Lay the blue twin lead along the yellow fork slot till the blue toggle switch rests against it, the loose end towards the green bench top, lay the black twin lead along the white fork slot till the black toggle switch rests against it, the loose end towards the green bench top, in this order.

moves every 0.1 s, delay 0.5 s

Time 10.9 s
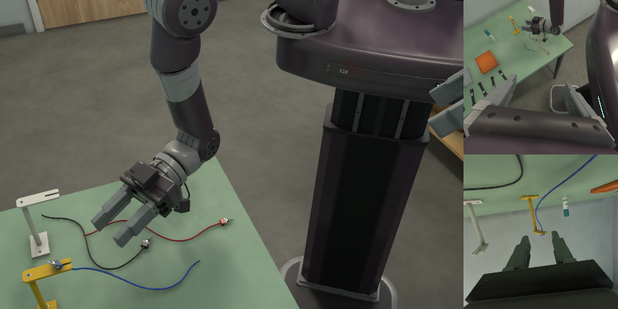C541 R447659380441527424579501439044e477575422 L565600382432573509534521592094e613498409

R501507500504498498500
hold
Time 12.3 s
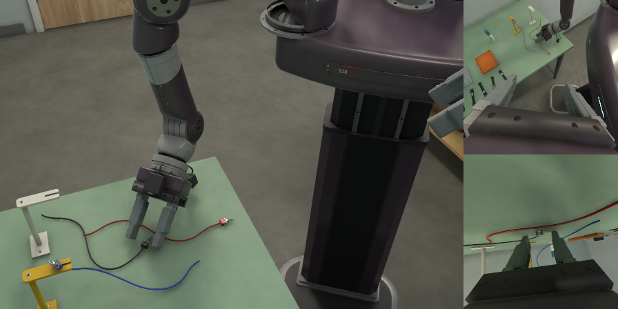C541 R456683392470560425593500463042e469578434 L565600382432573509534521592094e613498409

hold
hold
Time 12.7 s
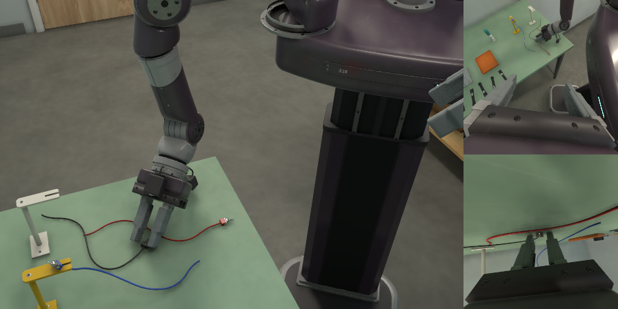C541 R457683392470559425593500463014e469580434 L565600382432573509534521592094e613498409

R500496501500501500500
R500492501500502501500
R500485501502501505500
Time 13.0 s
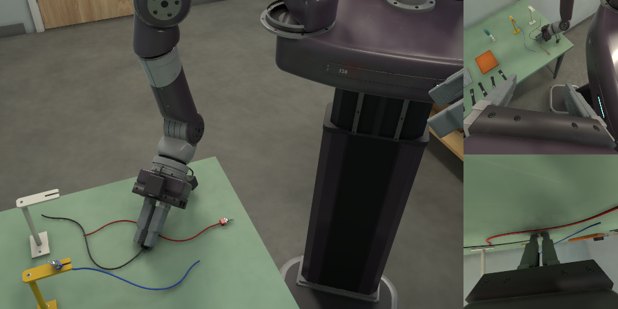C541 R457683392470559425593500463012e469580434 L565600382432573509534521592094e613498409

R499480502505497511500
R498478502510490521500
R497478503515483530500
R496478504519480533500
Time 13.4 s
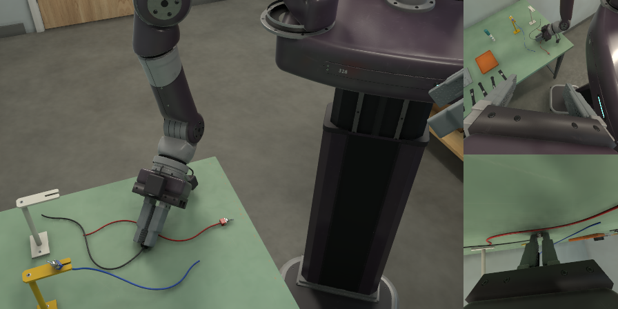C541 R456683392470559426593500462012e469579434 L565600382432573509534521592094e613498409

R495478505520480532500
R494479505521479531500e506478498
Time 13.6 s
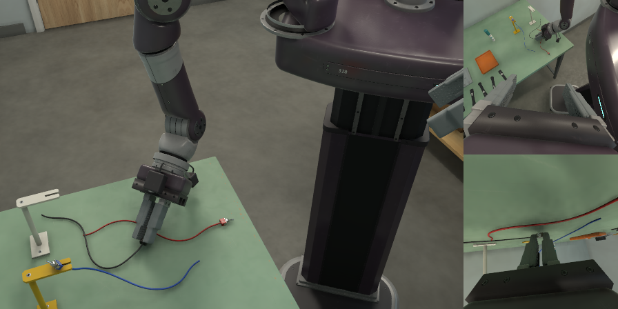C541 R456680392467559427592503461012e470576433 L565600382432573509534521592094e613498409

R493480506523479530500e505478498 Le500500500
R491480506524479530500
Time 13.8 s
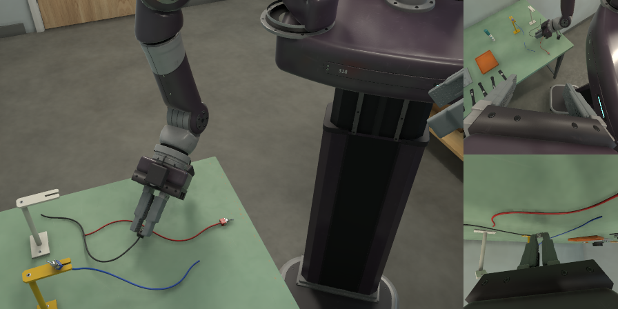C541 R455675393463560428593520469012e472572433 L565600382432573509534521592094e613498409

R491481506525478529500
R490481507526478527500
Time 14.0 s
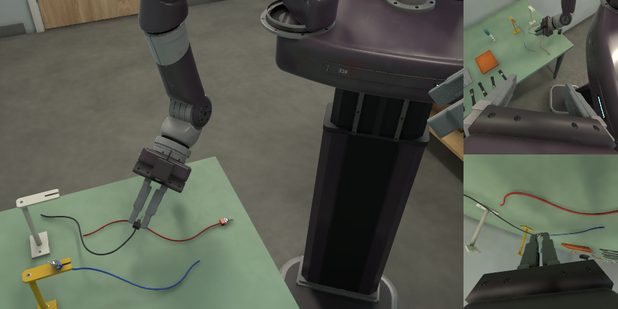C541 R454670394459560431588546488012e474567433 L565600382432573509534521592094e613498409

R489483507526478525500e515479503
R487484507527477523500
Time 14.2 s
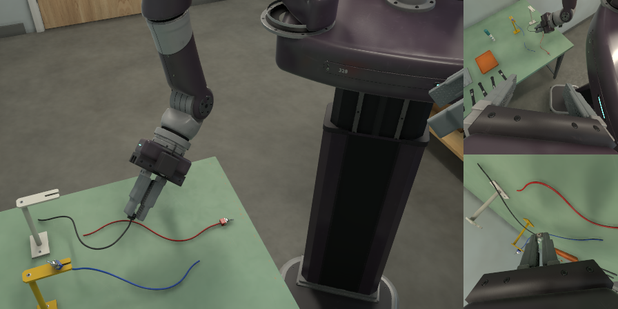C541 R453666395456560434575565510012e476562432 L565600382432573509534521592094e613497409

R486485507529476522500
R485487507530475520500
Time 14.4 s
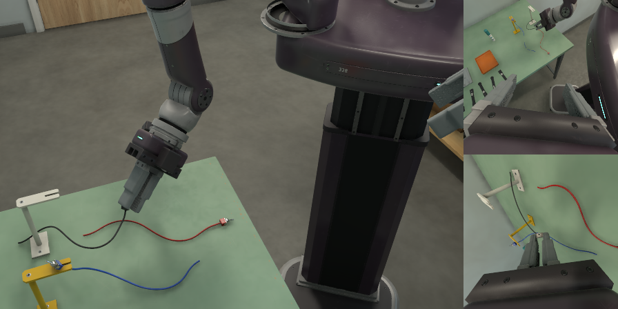C541 R451662396453562437555576533012e477557432 L565600382432573509534521592094e613498409

R483489506530475518500
R481492504530474516500
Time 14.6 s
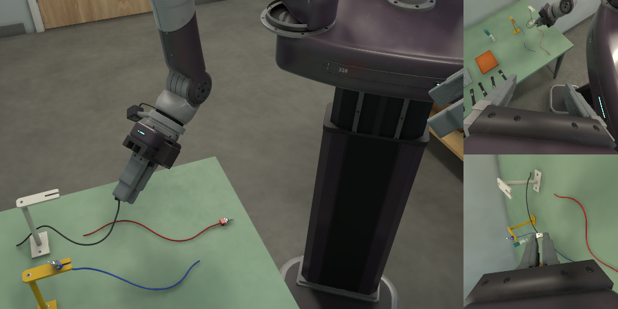C541 R449658398450564441532577556012e480552433 L565600382432573509534521592094e613498409

R480495503529474513500
R481498501523482506500
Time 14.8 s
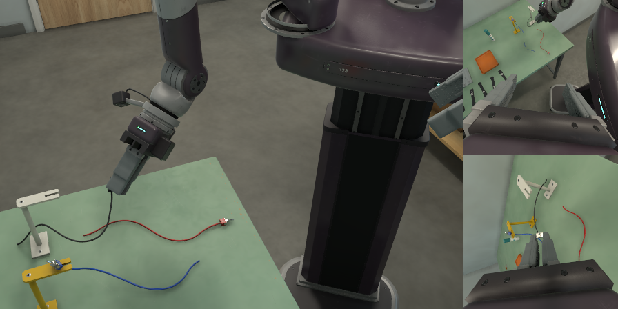C541 R446654399448566445507567574012e483547434 L565600382432573509534521592094e613498409

R482500499517491499500
R485503498511499495500
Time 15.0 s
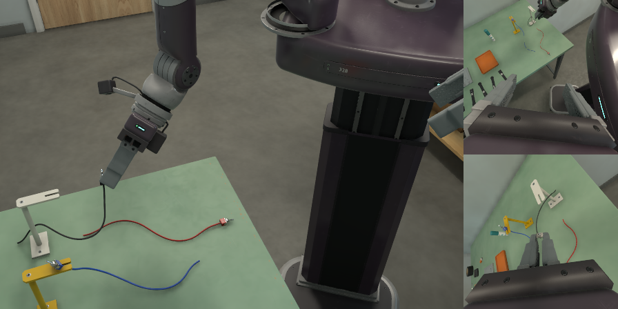C541 R442652401448570451482548586012e485543434 L565600382432573509534521592094e613498409

R488504498506503494500
R493502499503503496500
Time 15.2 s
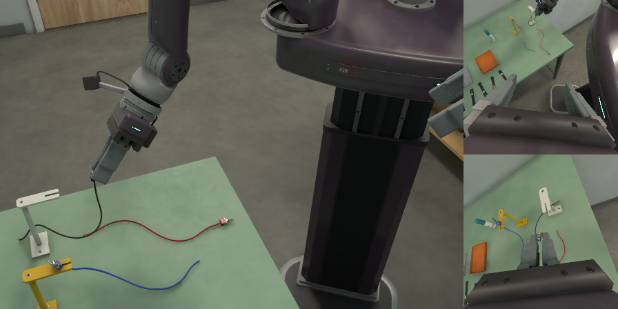C541 R438650402448574456460524588012e486541434 L565600382432573509534521592094e613498409

R497501500502502497500
hold
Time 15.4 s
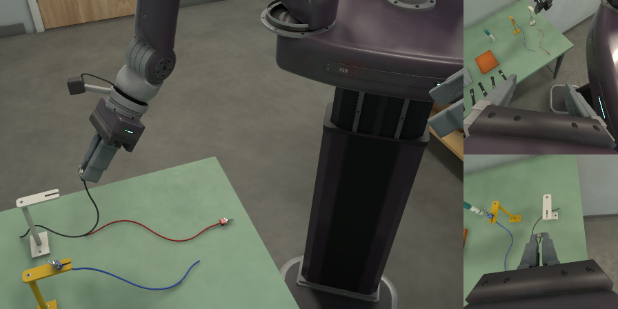C541 R433650402450578463446506584012e486540433 L565600382432573509534521592094e613498409

hold
hold
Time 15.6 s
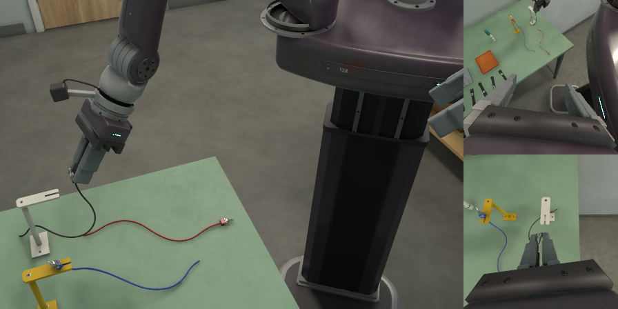C541 R430651402454583469445500583012e484540431 L565600382432573509534521592094e613498409

hold
R495504499e498507501
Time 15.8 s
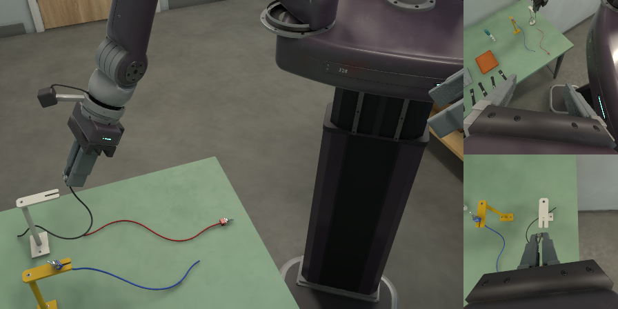C541 R428652402456586472446500584012e482540430 L565600382432573509534521592094e613498409

R490508499e495513500 Le500500500
R490506499
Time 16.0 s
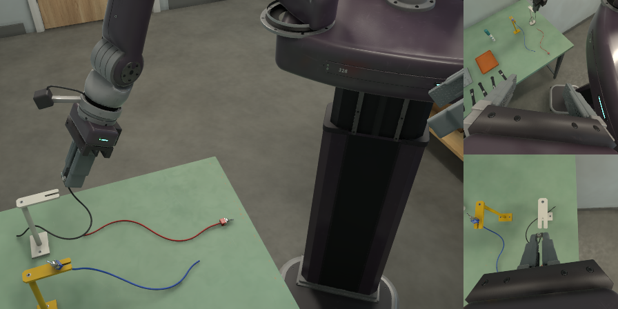C541 R427652402457587474447500585012e482540429 L565600382432573509534521592094e613498409

R492502498501500499500
R494500497502500497500
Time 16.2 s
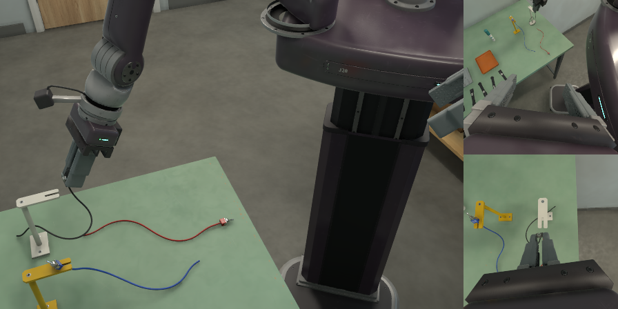C541 R427652402457587474447500585012e482540429 L565600382432573509534521592094e613498409

R494499497502500496500
R494499497503500495500
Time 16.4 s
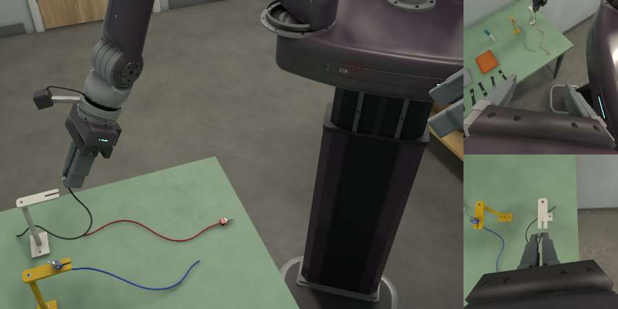C541 R426653401457587473447500585012e481541429 L565600382432573509534521592094e613498410

R495499498504500495500
R496500498503500496500
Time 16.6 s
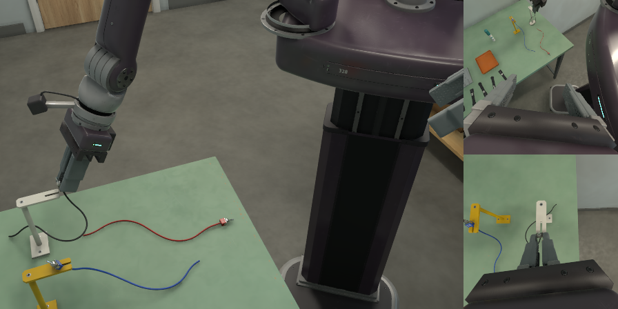C541 R424654401458587473447500585012e480543429 L565600382432573509534521592094e613498409

R497501499502500497500
R499501499
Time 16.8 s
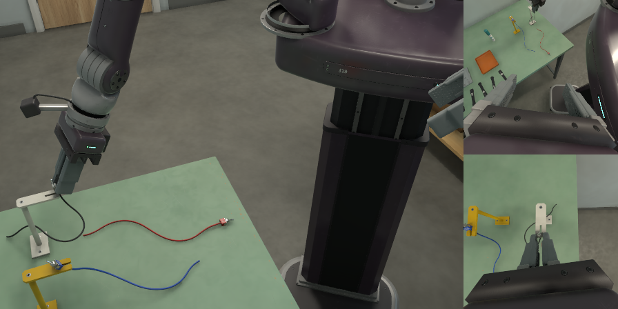C541 R422655400460588475447500585012e477543428 L565600382432573509534521592094e613498409

R500501500500500500532
hold
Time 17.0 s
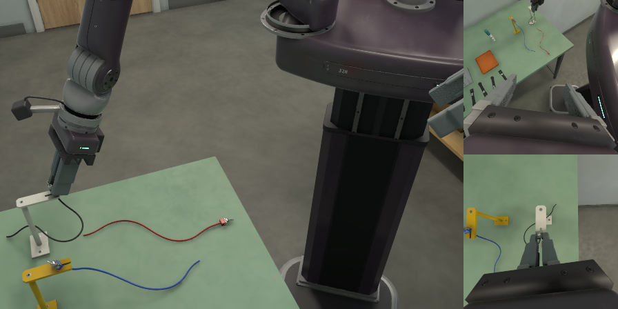C541 R421655400463590477447500585012e473541425 L565600382432573509534521592094e613498409

hold
hold
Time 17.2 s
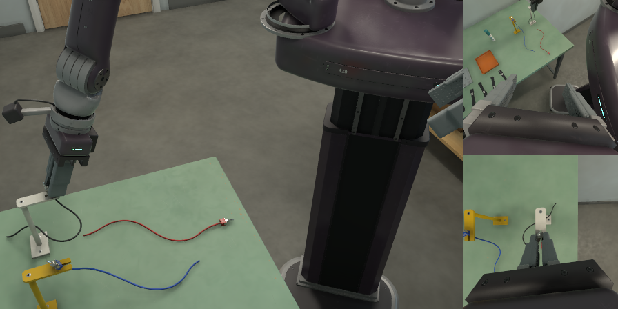C541 R419655399466592479447500585012e469540423 L565600382432573509534521592094e613498409

hold
R501498500
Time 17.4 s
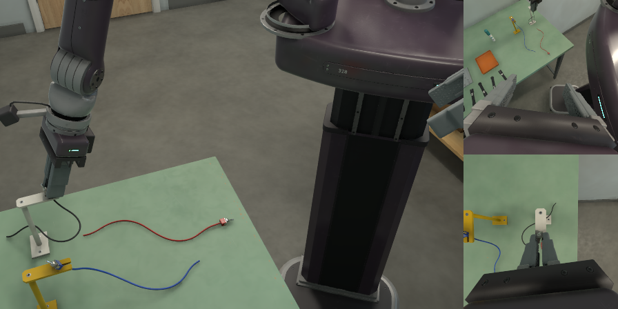C541 R419655399468593480447500585012e467539422 L565600382432573509534521592094e613498409

hold
hold
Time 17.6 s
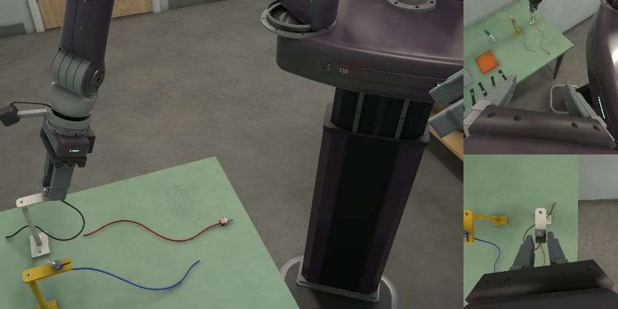C541 R419656399467592480447500585043e467540422 L565600382432573509534521592094e613498409

hold
hold
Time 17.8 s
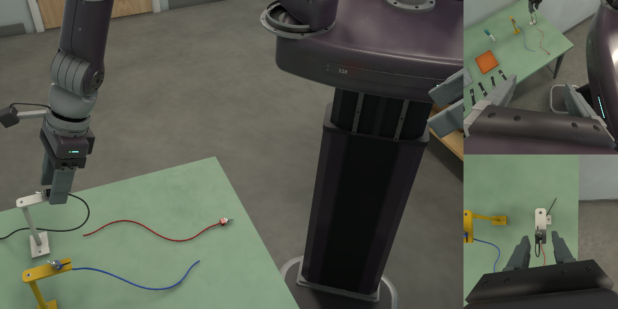C541 R419656399468592480447500585044e467540422 L565600382432573509534521592094e613498409

R498496496500498500500
R496494492500497500488
